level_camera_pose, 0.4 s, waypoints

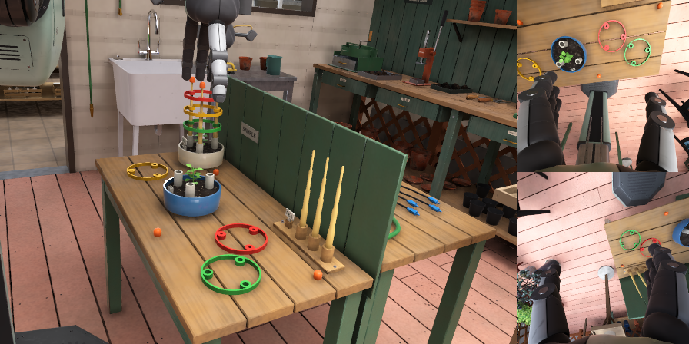R -65 126 668, 0 100 0, -30 0 95, 126, tips 0 -75 145, 23 74 147, 0 74 147, -23 74 147. L -87 203 1069, 0 100 0, 30 0 -95, 126, tips 0 76 145, 23 -74 147, 0 -74 147, -23 -74 147. Base. Camera 1363, 4 38 93, 100 -10 0
R484531417500600500470500595126t500500500i500500500m500500500r500500500 L478551517500600500530500405126t500500500i500500500m500500500r500500500 B500500500

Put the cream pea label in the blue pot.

B539446402
